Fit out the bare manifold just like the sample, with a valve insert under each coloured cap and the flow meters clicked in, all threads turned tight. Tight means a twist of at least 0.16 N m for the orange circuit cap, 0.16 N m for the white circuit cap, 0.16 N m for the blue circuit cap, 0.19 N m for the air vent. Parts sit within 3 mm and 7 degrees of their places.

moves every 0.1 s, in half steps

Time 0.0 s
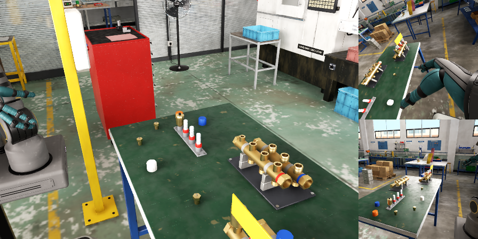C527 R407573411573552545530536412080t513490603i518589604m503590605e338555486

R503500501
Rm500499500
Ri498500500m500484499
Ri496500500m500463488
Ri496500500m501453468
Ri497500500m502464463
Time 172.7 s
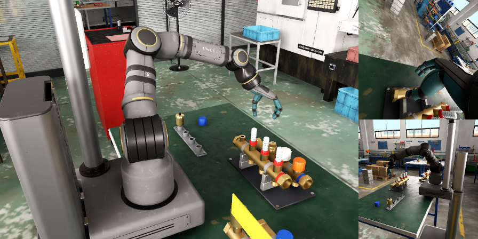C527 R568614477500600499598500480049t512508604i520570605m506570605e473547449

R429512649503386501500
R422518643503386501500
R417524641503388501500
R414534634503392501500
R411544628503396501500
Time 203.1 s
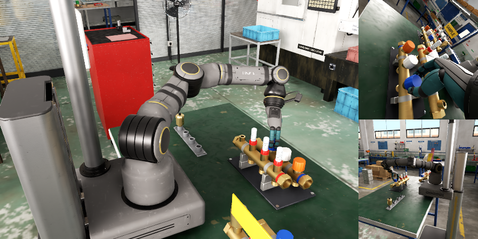C527 R573630453500600500469500405029t511516605i520557606m505558605e503575457

R497500499500496500500t500499500i500502500m500502500
R499500498500472500500t500499500i500502500m500502500
R499500498500442500500t500498500i500502500m500502500e442490521
R499498498500406500500t500494500i500508500m500506500
R500498500500378500500t501494500i500508500m500507500
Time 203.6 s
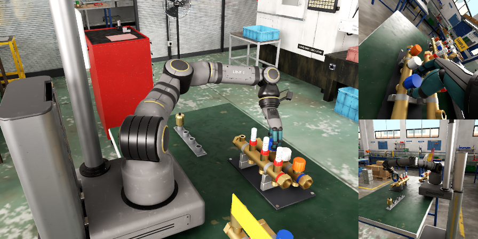C527 R573630454500600500504500400039t511512605i520563606m505563605e496573460

R502496499500362500500t501497500
R501498497500356500500t501500500
R501498497499354498500
R502500495499354498500m501503500
R500502496499354498500m500504500
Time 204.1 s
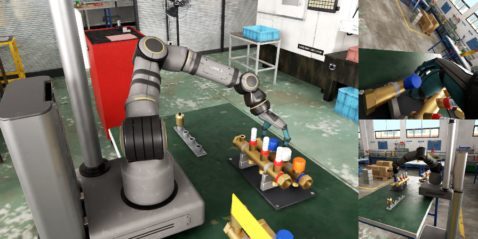C527 R573630453499600501587501452044t512510605i520567606m506567605e478556455

R499504498499360498500m500501500
R501500502499384498500
R501494504501412497500
R503492503503434497500e559448394
R503492501504444499500
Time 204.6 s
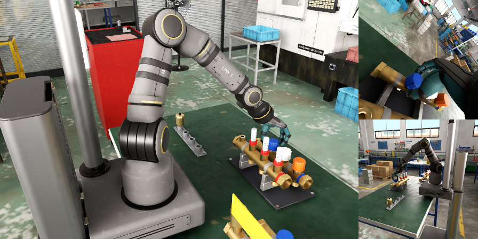C527 R572631454499600499598501522044t512510605i520567606m505568605e490534430

R502494499502448499500
R504494499502450499500
R503494501502450499500
R503492501502450499500e546498417
R503492501502448499500e540504428
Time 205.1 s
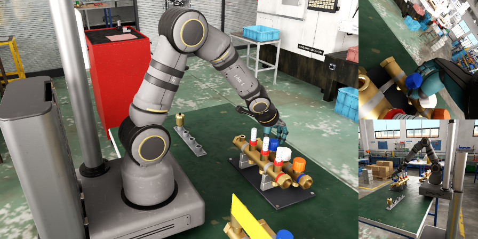C527 R572631454500600499584500555044t512510605i520567606m505568605e501530412

R503494501502448499500e537508438
R503496501503446501500
R503498501501426502500
R503496501501398502500
R501498502503374501500
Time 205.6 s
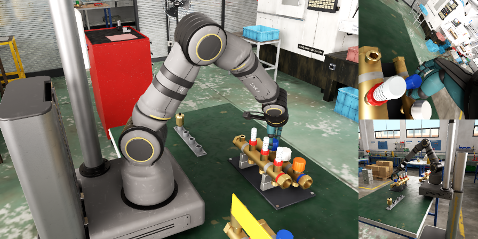C527 R573630454500600499544501590044t512510605i520567606m505568605e509533400

R502498499503360501500
R499500498503356501500
R499502496500354500500
R498502494500356500500
R500504494498356501500
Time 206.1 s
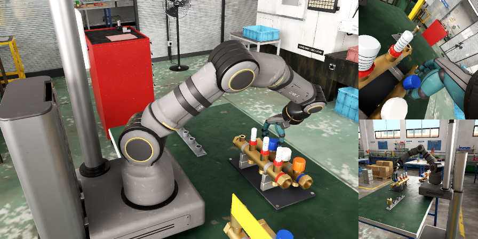C527 R572630455501600501446499584044t512510605i520567606m505568605e526548398

R500504496498356501500
R499504496496356501500
R499502496496368501500
R497502499496388500500
R497500499497422499500
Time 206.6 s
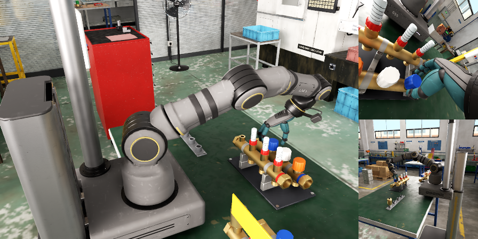C527 R572630454500600501400500507044t512510605i520567606m505568605e535565411

R497500499497456499500
R499500498
hold
hold
R500500500t500501500i500498500m500499500
Rt500505500i500495500m500495500
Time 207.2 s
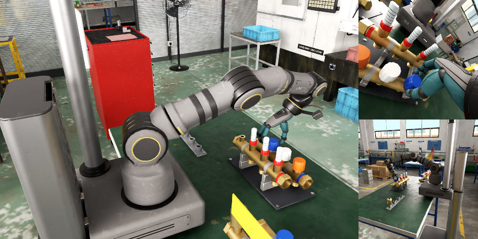C527 R572630454500600500400500494044t512511605i520567606m505568605e535567415

Ri500495500
R500500500500502500500t500505500i500494500m500495500
Rt500505500i500494500m500495500
Rt500504500i500494500m500495500
Rt500500499i500493500m500495500
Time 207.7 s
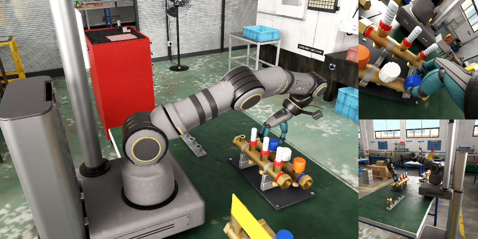C527 R572630454500600500400500495031t513516605i520559606m505560605e535567415

R499498498500506500500t500499500i500499500m500495500
R500500500500530500500t501507499i499495499m500498499
R502500499500560500500t502520496i498490497m500494497
R502500499500598500500t503529491i498486495m499490495
R502498499500626500500t502522494i498488496m499492497
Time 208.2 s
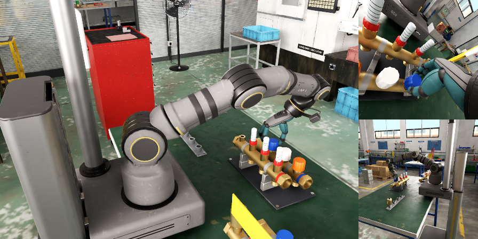C527 R572630454500600500403500523027t512518604i521558606m505558605e535563410

R500498500500644500500t503524493i498486496m500491497
R500498500503650501500t503526491i497485495m500489496
R500498500503652501500t504529490i497484495m500488496
R502498499503652501500
R502498499500652500500
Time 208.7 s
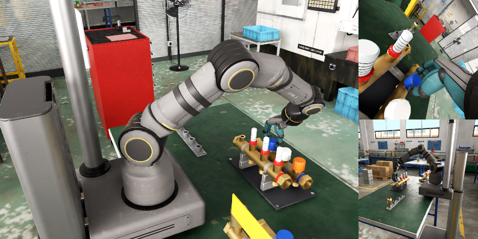C527 R572630454500600500472500596027t512518604i520557605m505557605e524545396

R501498497500652500500
R501498497500646500500
R500500496500638500500
R500500496499616498500
R499500498499588498500
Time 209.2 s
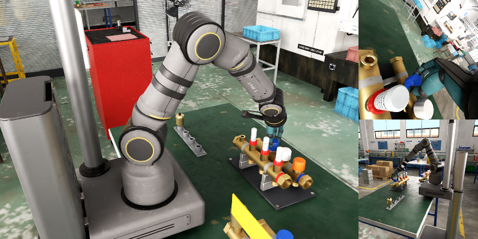C527 R573631454499600500567501574026t512519604i520558606m505558605e507532402

R499500498499564498500
R499500498500552500500
R499500498500550500500
R499500498500548500500e450506585
R499500498498552501500i497482494m500487494e443516594
